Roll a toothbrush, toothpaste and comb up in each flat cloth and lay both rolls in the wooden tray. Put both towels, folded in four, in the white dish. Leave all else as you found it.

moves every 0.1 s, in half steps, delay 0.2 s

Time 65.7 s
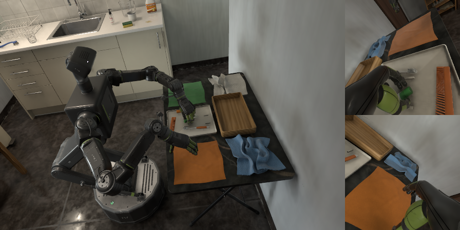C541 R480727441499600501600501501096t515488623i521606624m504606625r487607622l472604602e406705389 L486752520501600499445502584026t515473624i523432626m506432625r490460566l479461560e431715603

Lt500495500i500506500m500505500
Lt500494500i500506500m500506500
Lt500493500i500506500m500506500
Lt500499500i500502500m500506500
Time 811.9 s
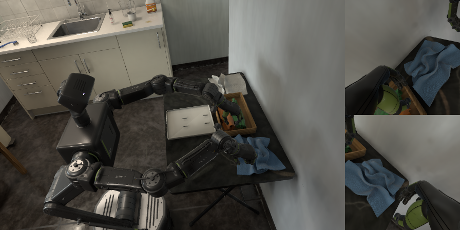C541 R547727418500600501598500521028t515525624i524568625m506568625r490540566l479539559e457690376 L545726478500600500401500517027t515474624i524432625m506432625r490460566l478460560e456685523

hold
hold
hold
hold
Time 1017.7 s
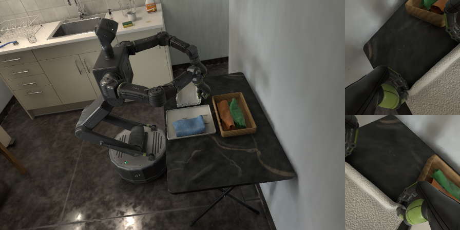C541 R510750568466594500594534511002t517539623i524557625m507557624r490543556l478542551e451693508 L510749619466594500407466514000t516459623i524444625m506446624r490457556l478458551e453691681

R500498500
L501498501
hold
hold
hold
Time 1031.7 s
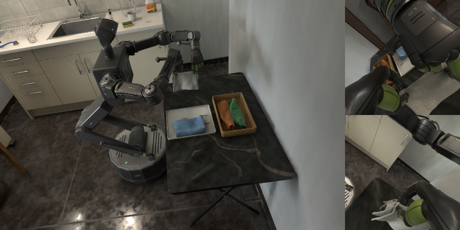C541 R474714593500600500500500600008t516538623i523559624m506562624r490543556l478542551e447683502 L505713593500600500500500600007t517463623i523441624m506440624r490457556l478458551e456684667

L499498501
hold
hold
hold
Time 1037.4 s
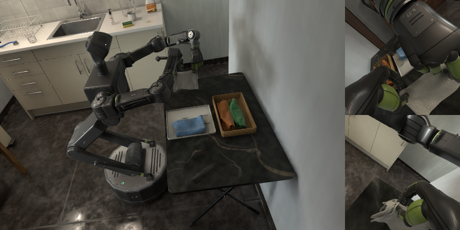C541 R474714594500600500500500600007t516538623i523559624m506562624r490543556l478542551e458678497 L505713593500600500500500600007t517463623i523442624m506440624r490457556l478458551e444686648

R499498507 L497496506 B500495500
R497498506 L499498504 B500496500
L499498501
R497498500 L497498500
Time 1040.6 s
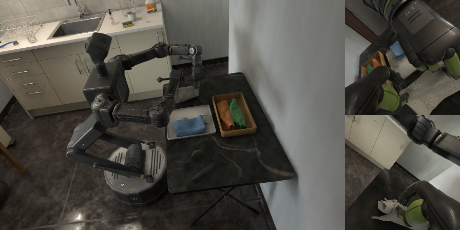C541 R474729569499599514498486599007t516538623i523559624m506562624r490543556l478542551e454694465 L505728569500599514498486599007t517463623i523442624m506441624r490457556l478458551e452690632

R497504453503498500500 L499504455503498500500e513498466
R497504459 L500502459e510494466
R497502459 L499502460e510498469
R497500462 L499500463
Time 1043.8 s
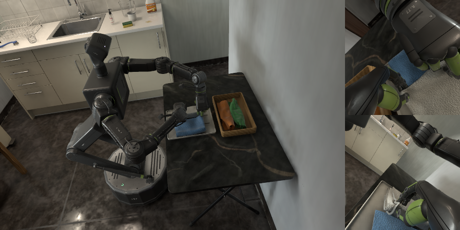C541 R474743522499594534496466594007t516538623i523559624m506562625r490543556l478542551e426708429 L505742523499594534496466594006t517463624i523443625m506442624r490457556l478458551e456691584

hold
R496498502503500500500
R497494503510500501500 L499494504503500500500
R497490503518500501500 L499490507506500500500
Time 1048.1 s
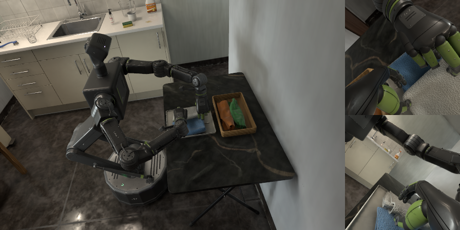C541 R474741516497583556496444583035t515522624i524572625m507571625r490541565l479539559e418715426 L506740518498593537496463593034t515478625i523429626m506428625r490459564l479461558e453689573

R498454496477502498500 L499460499487500499500r500501501
R497452500476500499500 L497456497486500500500
R499454504476500499500 L497456503484500499500e511480529
R499456507476500499500 L497458506482500499500e512480539
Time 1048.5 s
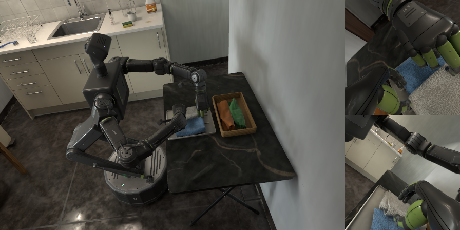C541 R474733514499591542497458591034t515523624i524572625m507571625r490541566l479539559e420707425 L506732516499596529496471596034t515478625i523429626m506428625r490460566l478461560e455686577

R498456511476500499500 L499458513482500499500e510480545
R496456516476500499500 L498458514483500501500e507484539
R498456520476500499500 L496454519484500499500e506484544
R499460521477500498500 L498458520484500499500e504482542
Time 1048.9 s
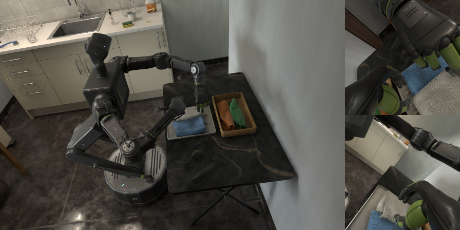C541 R474724515499597525496475597034t515523624i524572625m507571625r490541566l479539559e427700428 L506723517499599516496484599034t515478625i523429626m506428625r490460566l478461560e457682587

R499476513487500499500 L498474514489500500500
R497490506494500500500
hold
hold
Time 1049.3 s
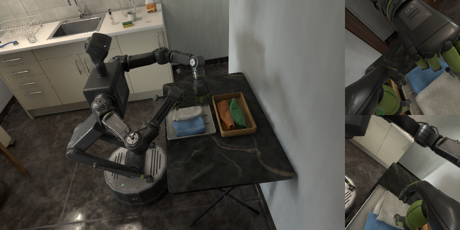C541 R474719517499599514496486599034t515523624i524572625m507571625r490541566l479539559e432695432 L506718520500600508496492600034t515478625i523429626m506428625r490460566l478461560e457680594

hold
hold
R499498504 L497498506
R497498506
hold
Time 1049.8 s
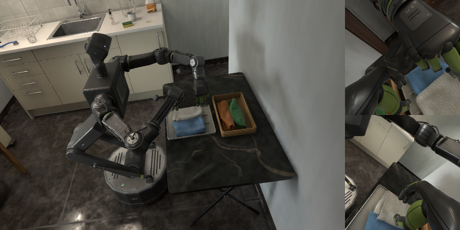C541 R474719517499599514496486599034t515523624i524572625m507571625r490541566l479539559e432695432 L505718520500600509496491600034t515478625i523429626m506428625r490460566l478461560e457680594

hold
hold
R495486476497510500500t500487500i500512500m500513500
R491474451493522502500i500513500
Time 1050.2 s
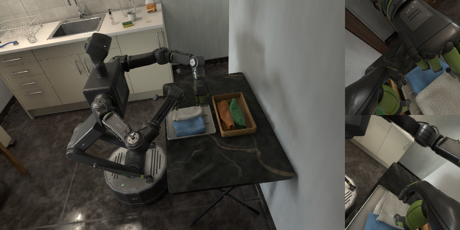C541 R474719518499599514496486599034t515523624i524572625m507571625r490541566l479539559e432695432 L505718520500600509496491600034t515478625i523429626m506428625r490460566l478461560e457680594

R488470440490526502500 L496498502
R488472440490526502500t500495500e457476467
R490476441490526502500e454478470
R490480441490524502500
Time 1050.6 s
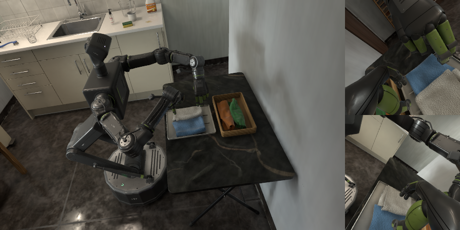C541 R472714505500600508514492599059t515510624i524584625m507584625r490541566l479539559e423691425 L505718520500600509496491600034t515478625i523429626m506428625r490460566l478461560e457680594

R490484438490524502500
R490488435492526500500t500495500i500505500m500505500
R487494432494530500500t500490500i500510500m500510500
R487496432499532501500
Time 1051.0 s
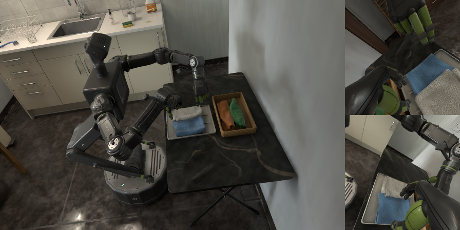C541 R470710491500600501533499594062t515508624i524585626m507585625r490541566l479539559e413689419 L505718520500600509496491600034t515478625i523429626m506428625r490460566l478461560e457680594

R487498430500534500500
R488500428500534500500
R488498428499534501500
R488498428499534501500
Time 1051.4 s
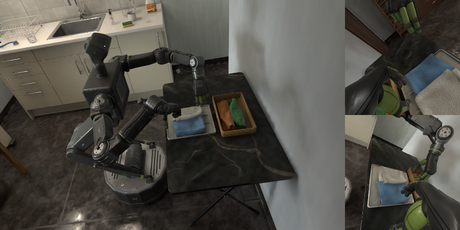C541 R468711475500600501556499583080t515499624i524594626m507594625r490541566l479539559e398689414 L505718520500600509496491600034t515478625i523429626m506428625r490460566l478461560e457680594

R487498427499534499500
R486498424499534499500
R486500424500534500500
R488500423500534500500
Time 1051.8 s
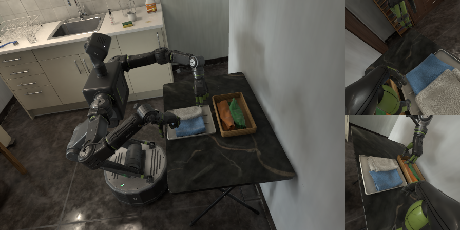C541 R466711458500600501575499566080t515499624i524594626m507594625r490541566l479539559e384688412 L505718520500600509496491600034t515478625i523429626m506428625r490460566l478461560e457680594

R486500421499534501500
R485502420499534501500e456504500
R486504418500534500500
R486502418499534499500
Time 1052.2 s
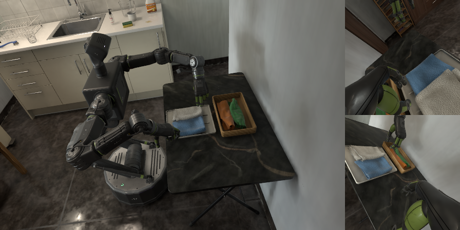C541 R463712440500600501590500544080t515499624i524594626m507594625r490541566l479539559e373688412 L505718520500600509496491600034t515478625i523429626m506428625r490460566l478461560e457680594

R485504417497534500500
R486504421499530499500
R490502452500518500500
R495498485
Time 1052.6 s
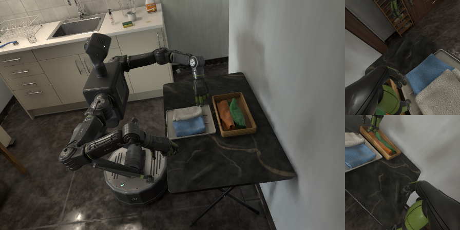C541 R460713422500600501598500520080t515499624i524594626m507594625r490541566l479539559e365687413 L505718520500600509496491600034t515478625i523429626m506428625r490460566l478461560e457680594

hold
hold
hold
hold
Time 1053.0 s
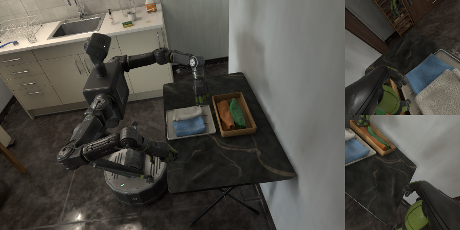C541 R460713419500600500598500518080t515499624i524594626m507594625r490541566l479539559e364687413 L505718520500600509496491600034t515478625i523429626m506428625r490460566l478461560e457680594

hold
R499496501
R499496501500502500500
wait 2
L498506511t500494500i500506500m500506500
L496514521497500500500m500511500
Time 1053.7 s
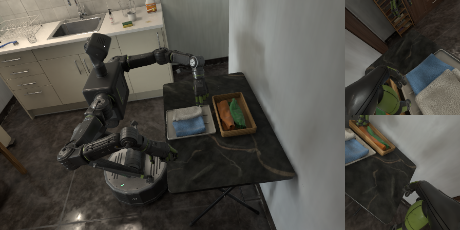C541 R460713419500600501599500517080t515499624i524594626m507594625r490541566l479539559e365687413 L505718520500600509496491600034t515478625i523429626m506428625r490460566l478461560e457680594

L498518526494500500500t500494500i500506500
L499518521494500500500t500495500i500506500m500505500
L498520517494500500500t500495500m500502500
L498520514496500499500t500498499i500502499
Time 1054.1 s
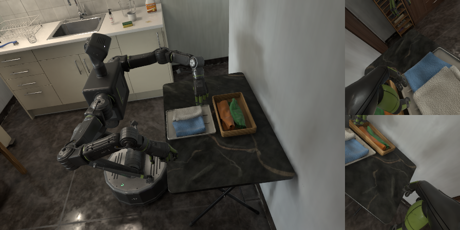C541 R460713419500600501599500517080t515499624i524594626m507594625r490541566l479539559e365687413 L505721524500600506496494600020t515472625i524435626m506438625r490460566l478461560e458683601

L496522513496500499500t500493498i500504499m500504499r500500499l501500499
L498522511494500500500t500499500i500501500m500501500r500500501l501500500
L497524509494502500500m500499500r500500501
L499524507r500500501
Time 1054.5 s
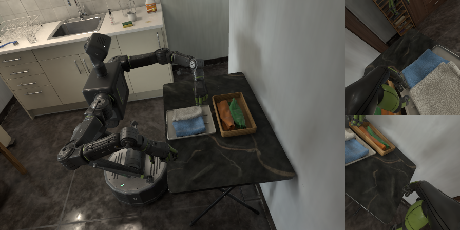C541 R460713419500600501599500517080t515499624i524594626m507594625r490541566l479539559e365687413 L505726526500600503496497600011t515466623i524440625m506441625r490460566l479461559e458688606

L499526501497500500500i500499500
L499528499e500510500
L497528497
L498526496
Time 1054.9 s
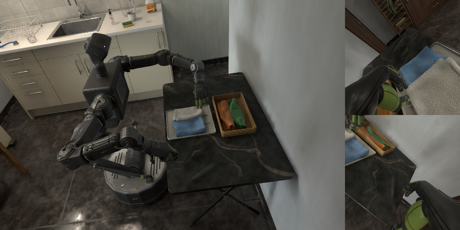C541 R460713419500600501599500517080t515499624i524594626m507594625r490541566l479539559e364687413 L505733527500600500497500600013t515467624i524440625m506439625r490460567l479461560e458691607

L498524496
L498518496
L498516496
L498516496
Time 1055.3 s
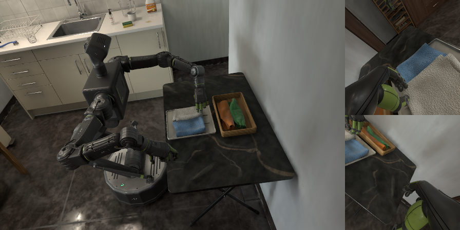C541 R460713419500600501599500517080t515499624i524594626m507594625r490541566l479539559e364687413 L505739525500600500496500600014t515467624i524439625m506439625r490460567l479461560e458694606

L498514496
L497512494
L497510494
L500508494
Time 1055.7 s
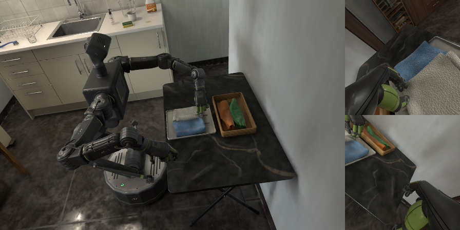C541 R460713419500600501599500517080t515499624i524594626m507594625r490541566l479539559e364687413 L505742524500600500497500600014t515467624i524439625m506439625r490460567l479461560e458696604

L500506494
L498502493
hold
Lm500500501
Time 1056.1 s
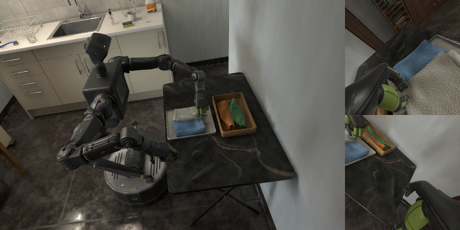C541 R460713419500600501599500517080t515499624i524594626m507594625r490541566l479539559e364687413 L505744522500600500496500600013t515467624i524439625m506439625r490460567l479461560e458697603

hold
hold
L497502500
L497506500
L497506500
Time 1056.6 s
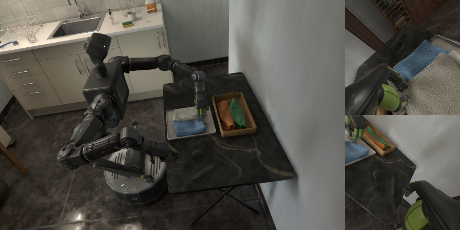C541 R460713419500600501599500517080t515499624i524594626m507594625r490541566l479539559e364687413 L505744522500600500496500600013t515468625i524439625m506440626r490460567l479461560e458697603

L499504501m500499500
L499504501
hold
Lm500498501
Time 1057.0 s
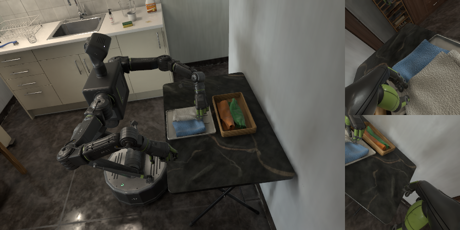C541 R460713419500600501599500517080t515499624i524594626m507594625r490541566l479539559e364687413 L505745522500600500496500600013t515468625i524439625m506440625r490460567l479461560e458698602

hold
L499496501t500499500m500497501
L499480501
L499462501
L499456501
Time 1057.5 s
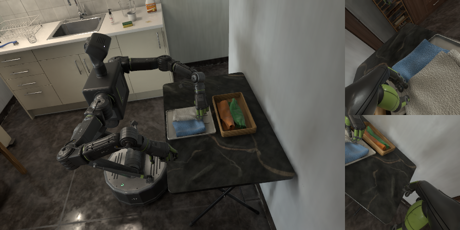C541 R460713419500600501599500517080t515499624i524594626m507594625r490541566l479539559e364687413 L505745522500600500496500600013t515467625i524439625m506440625r490460567l479461560e458697602

L499458501m501500500
L499464501m500501500
L499474501500498500500t500506500i500494500m500496500e500478500
L496484504500486500500t500510500i500491500m500492500
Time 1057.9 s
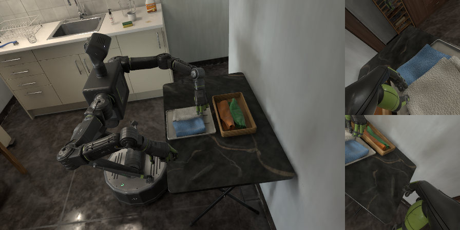C541 R460713419500600501599500517080t515499624i524594626m507594625r490541566l479539559e364687413 L505736522500600500496500600013t515467625i524439625m507438626r490460567l479461560e458693602

L493488507500474500500
L488490513500468500500i500495500
L482490519499466499500
L477494522499466499500
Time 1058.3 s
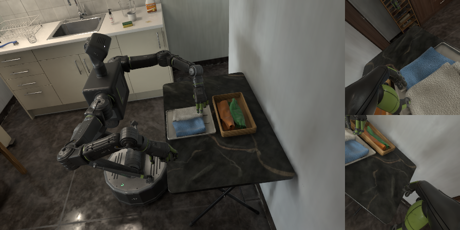C541 R460713419500600501599500517080t515499624i524594626m507594625r490541566l479539559e364687413 L504733522500600500483500599030t515476625i524431625m507431626r490460567l479461560e458689608

L474494522500468500500
L470494524500468500500
L470494526500468500500e488462536
L468494528500468500500e487464534
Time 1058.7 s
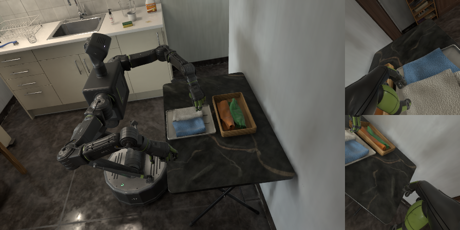C541 R460713419500600501599500517080t515499624i524594626m507594625r490541566l479539559e364687413 L499732527500600500459500591032t515477625i524430625m507430626r490460567l479461560e456684618

L470494526500466500500e488472527
L471496522499466501500e491476519
L472498521500466500500
L474498519500466500500
